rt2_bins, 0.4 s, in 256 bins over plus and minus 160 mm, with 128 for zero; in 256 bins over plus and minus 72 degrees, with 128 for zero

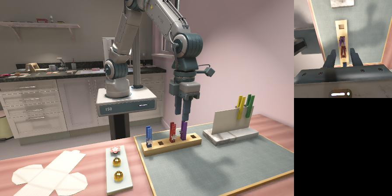R 528 181 144, -1 0 -100, 100 2 -1, 40. Base. Camera 925 -54 363, -91 25 -33, 27 96 -1

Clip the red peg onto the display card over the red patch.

0 127 109 123 128 128 128 163 128 128 128
